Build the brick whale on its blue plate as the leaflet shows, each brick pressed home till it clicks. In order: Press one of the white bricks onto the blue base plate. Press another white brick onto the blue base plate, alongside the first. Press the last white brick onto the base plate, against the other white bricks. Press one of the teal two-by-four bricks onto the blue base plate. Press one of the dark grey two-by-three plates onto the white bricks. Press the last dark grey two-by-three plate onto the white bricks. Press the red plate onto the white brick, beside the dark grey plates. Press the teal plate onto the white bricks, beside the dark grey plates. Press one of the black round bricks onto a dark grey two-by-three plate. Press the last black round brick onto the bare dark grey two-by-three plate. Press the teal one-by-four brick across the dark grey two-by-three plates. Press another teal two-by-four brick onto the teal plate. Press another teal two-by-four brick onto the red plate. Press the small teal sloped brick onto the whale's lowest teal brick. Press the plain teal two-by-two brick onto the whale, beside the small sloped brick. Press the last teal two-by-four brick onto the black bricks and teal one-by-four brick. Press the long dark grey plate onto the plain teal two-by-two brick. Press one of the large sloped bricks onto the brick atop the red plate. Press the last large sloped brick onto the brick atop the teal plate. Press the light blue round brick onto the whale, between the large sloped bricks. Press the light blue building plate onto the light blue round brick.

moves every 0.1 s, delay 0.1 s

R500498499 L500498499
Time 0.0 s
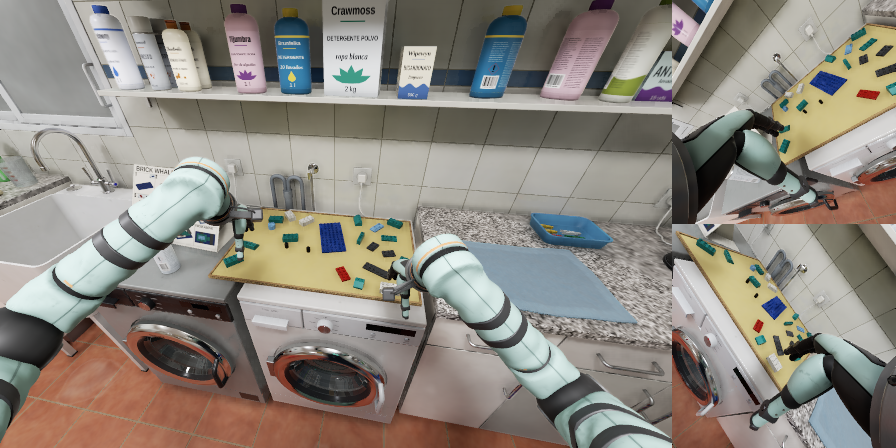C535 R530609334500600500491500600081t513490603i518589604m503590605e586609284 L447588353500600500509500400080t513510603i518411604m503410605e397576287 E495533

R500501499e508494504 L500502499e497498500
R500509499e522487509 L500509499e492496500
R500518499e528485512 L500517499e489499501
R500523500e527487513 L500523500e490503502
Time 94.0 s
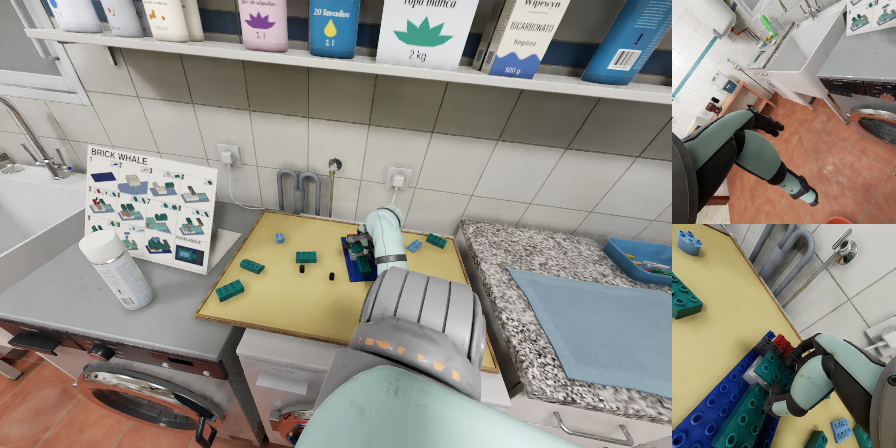C538 R526634388499600500488500599016t514519591i514558591m505537554e541628303 L366587243500600500591500459080t513510603i518411604m503410605e394558160 E434536

R502504500502502504500
R501506500502502503500
R500505500501501502500
R500504500
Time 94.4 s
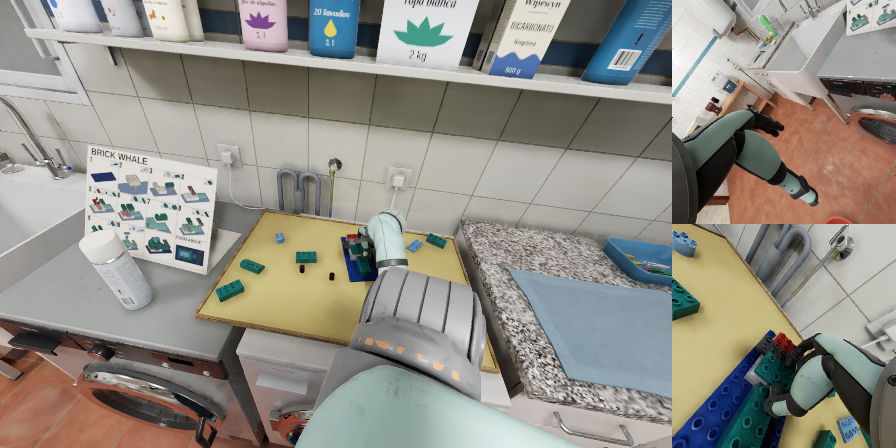C538 R526637388495600502490497599017t514519591i514558591m505537554e541628301 L366587243500600500591500459080t513510603i518411604m503410605e394558160 E434536

R501502500
R502500500
R503499500
hold
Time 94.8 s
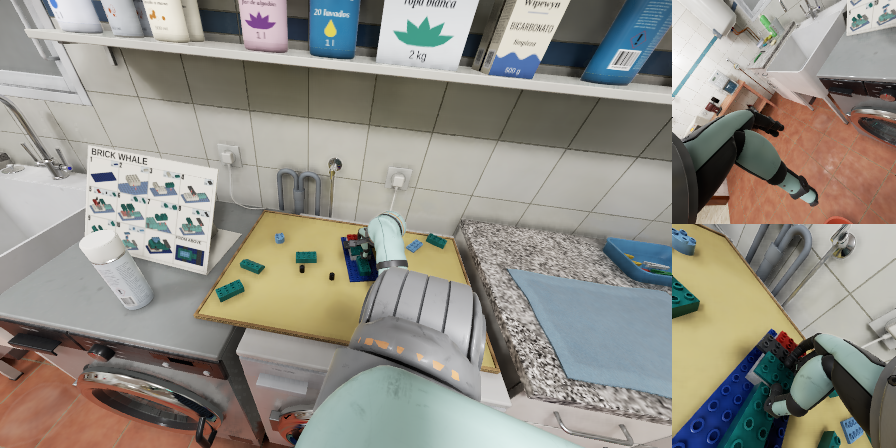C538 R527638388494600502490497599016t514519591i515558591m505537554e541628301 L366587243500600500591500459080t513510603i518411604m503410605e394558160 E434536

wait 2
R501498499t500502499i500498499
R501497499t500499500i500499500
Ri500501500
Rt500498500i500502500
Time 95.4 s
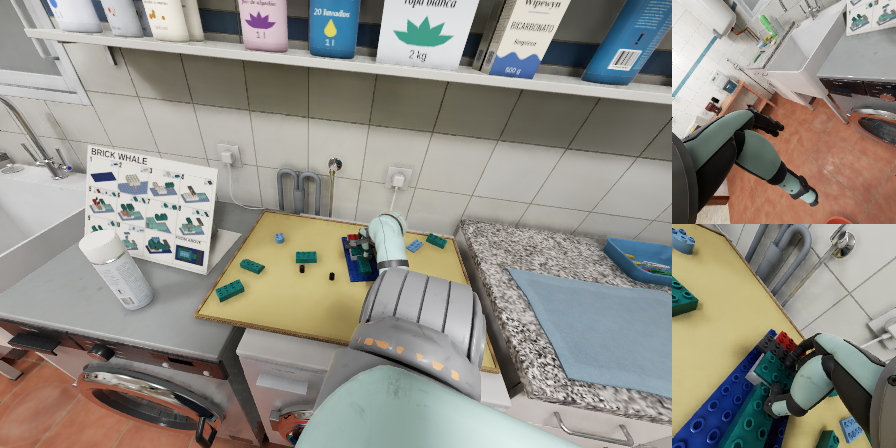C538 R527638388494600502490497599017t514518591i514558591m505537554e542628300 L366587243500600500591500459080t513510603i518411604m503410605e394558160 E434536

Rt500497500i500503500
R500497499t500497500i500504500
R500491500t499496500i499507500m500499503
R500486502502500499500m500500505
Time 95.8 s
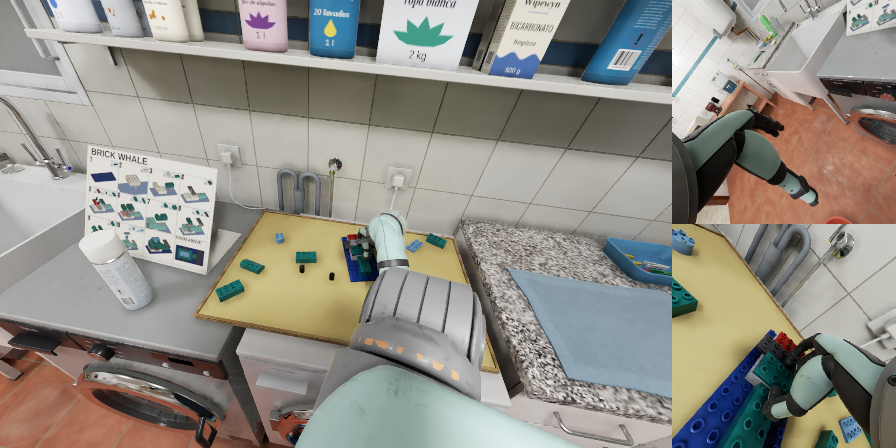C538 R527637388494600502490497599022t514515591i514562592m505537554e542628301 L366587243500600500591500459080t513510603i518411604m503410605e394558160 E434536

R499489511507501497500i499503500m500500505
R498495518510501496500m500500505
R499501514508500497500
R500506505
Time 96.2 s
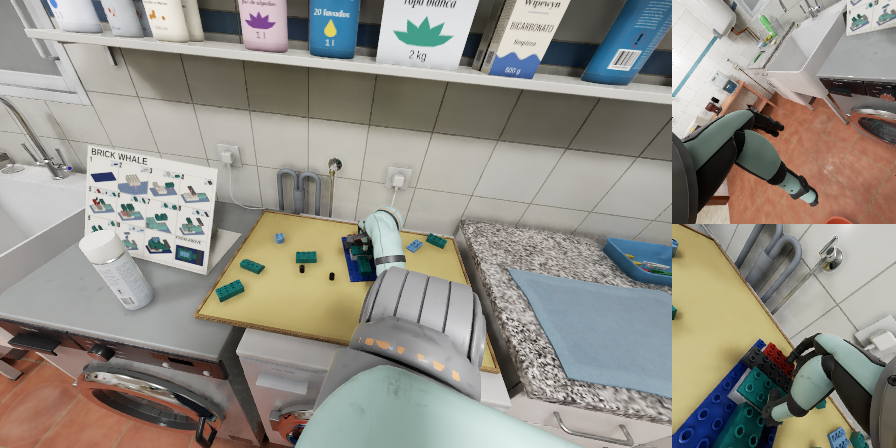C538 R526634394499599512491488599026t513513591i513566591m505537561e541628303 L366587243500600500591500459080t513510603i518411604m503410605e394558160 E434536

R500510500m500500501
R500512498
R501513499t501500500
R501514502
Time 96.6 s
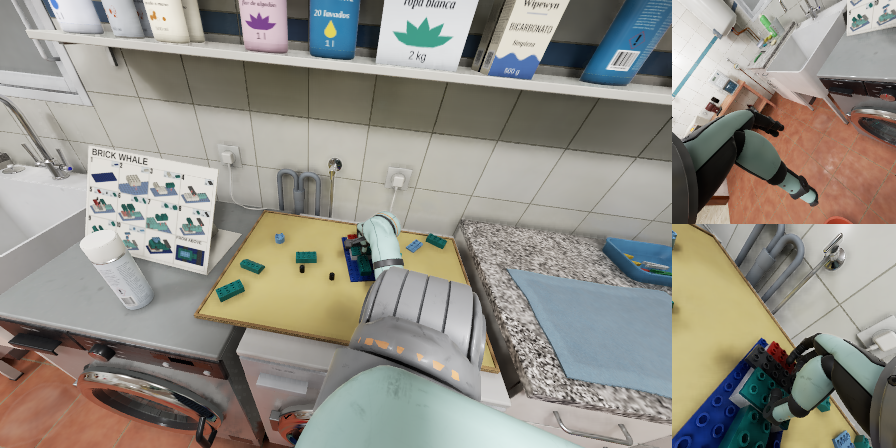C538 R526637396499599514490486599025t512514590i513566591m505537562e542628302 L366587243500600500591500459080t513510603i518411604m503410605e394558161 E434536

R501514503
R502514503t503498501
hold
Rt504497501
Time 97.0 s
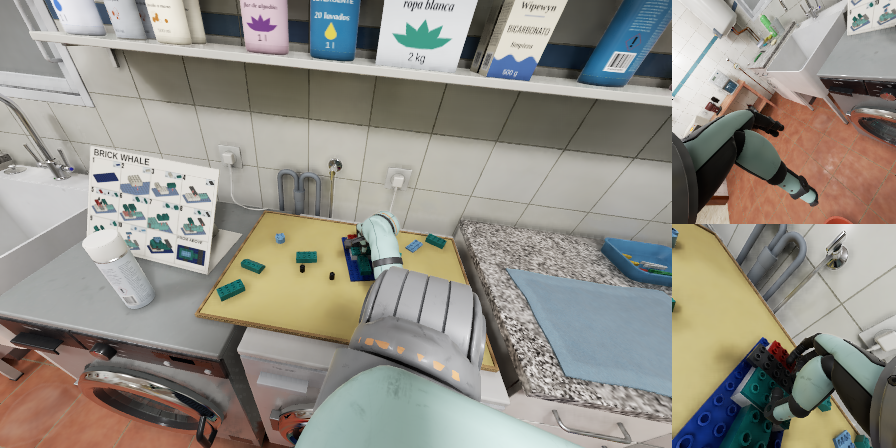C538 R526637397500599512490488599024t512514590i513566591m505537562e542628304 L366587243500600500591500459080t513510603i518411604m503410605e394559162 E434536

hold
Rt504497501
R502514502
R502515503
R502514504t504497501
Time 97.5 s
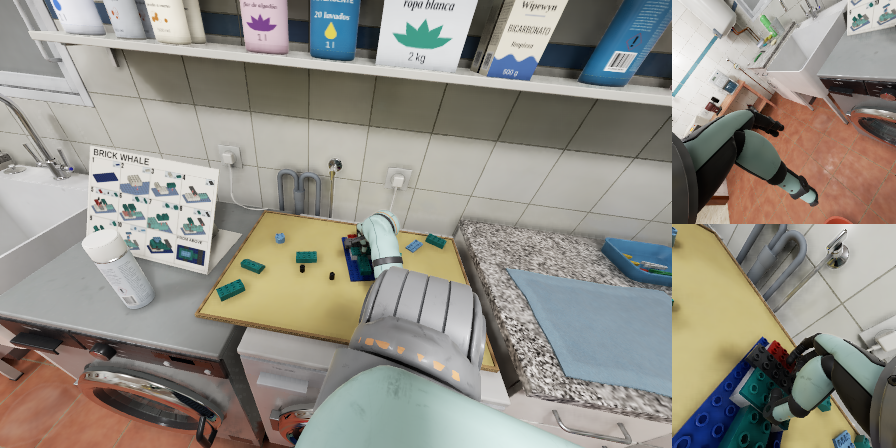C538 R526637397500599512490488599025t512513590i513566591m505537562e542628305 L366587243500600500591500459080t513510603i518411604m503410605e394558162 E434536

R502514504
Rt504498501
hold
Rt503499501
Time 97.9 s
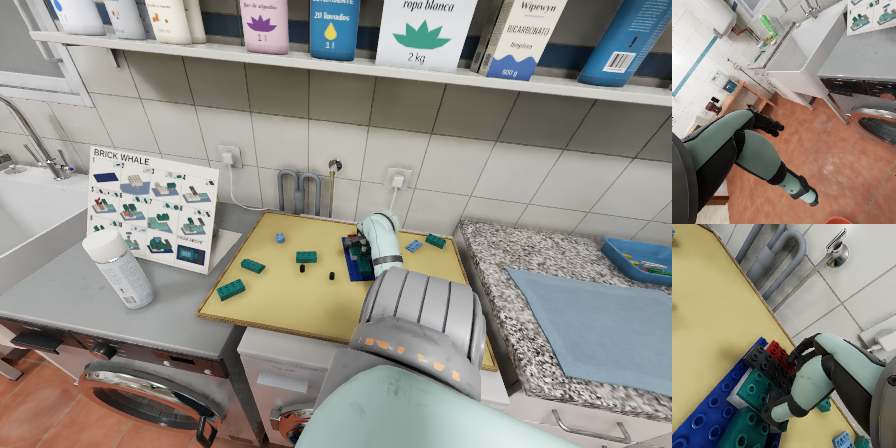C538 R527637398500599512490488599027t514512591i513566591m505537562e542628306 L366587244500600500591500459080t513510603i518411604m503410605e394558162 E434536

hold
R501513502t503500501
R501507501
R501499501
R500487501
R500480500
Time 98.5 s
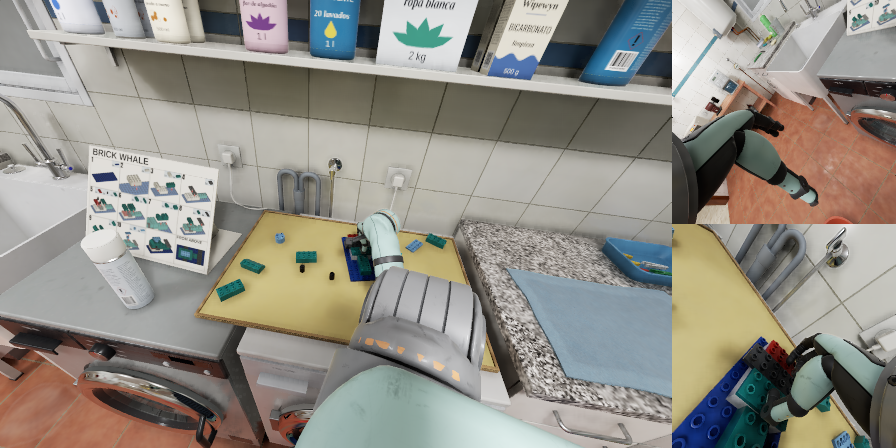C538 R527637396500599512490488599027t515511591i513566591m505537562e542628304 L366587243500600500591500459080t513510603i518411604m503410605e394558161 E434536

R501485498t499501500
Rt497501499
hold
Rt498501499
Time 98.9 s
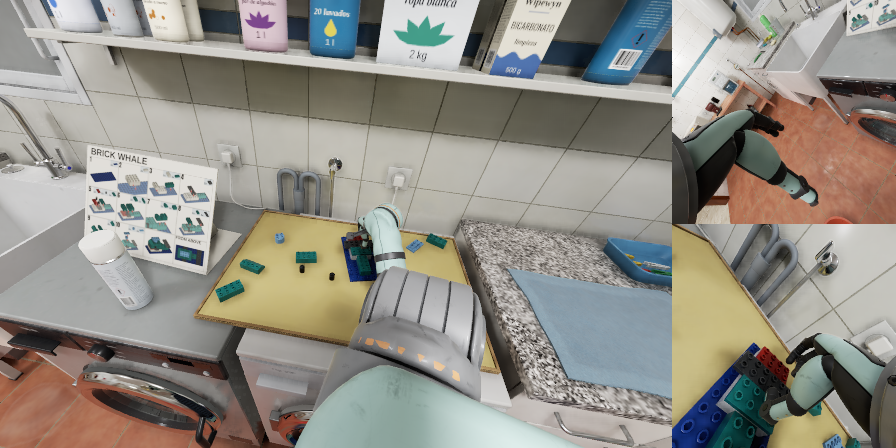C538 R526632396499599513490487599027t515512591i513566591m505537562e542627305 L366586243500600500591500459080t513510603i518411604m503410605e394558160 E434536

Rt499500500i500500501
Rt500498505i500504506m500500507
Rt502491511i502513512m499508525
Rt502483512i505519511m499531539
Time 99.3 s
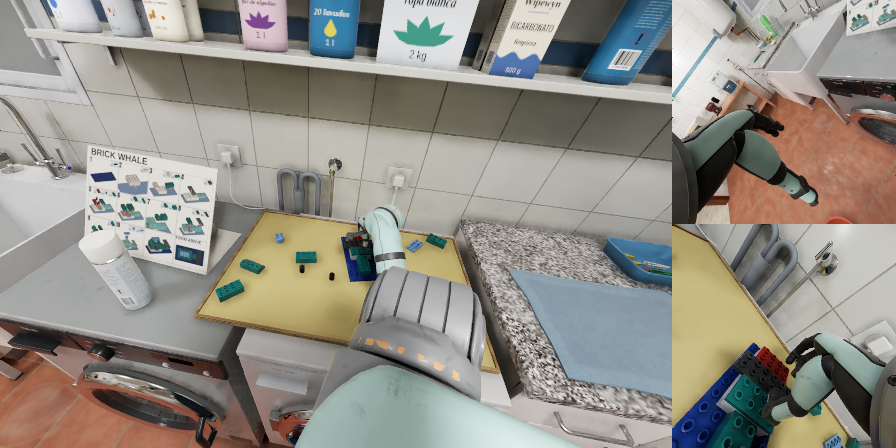C538 R526632396499599514490486599027t513512592i513567593m505536563e542627304 L366587243500600500591500459080t513510603i518411604m503410605e394558160 E434536

Rt499480508i504517506m500550534
Rt500486503i505509502m501539520
Rt498493500m501525503
Rt499497499i502501500m501512499
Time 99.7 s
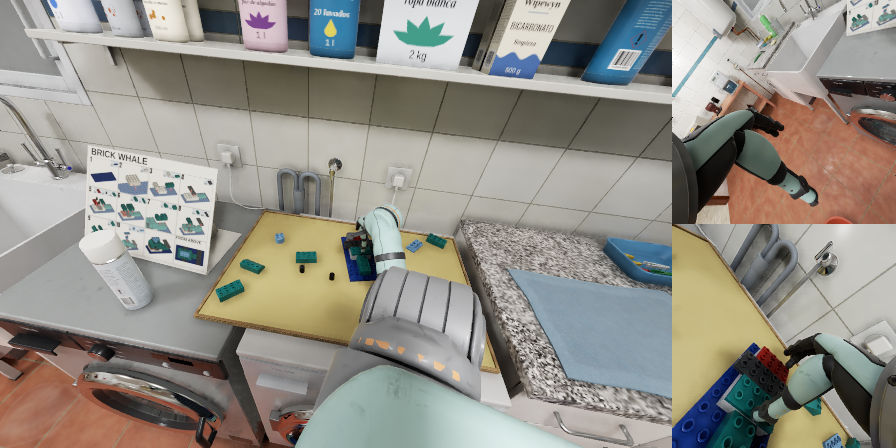C538 R526632396499599514490486599078t514492604i518589604m505578606e542627304 L366587243500600500591500459080t513510603i518411604m503410605e394558160 E434536

hold
R500497498t499504501i501496500m500494500
R498493496500498500500t500510501i500489501m500487500
R495490492499495500500t500515501i500487500m500487500
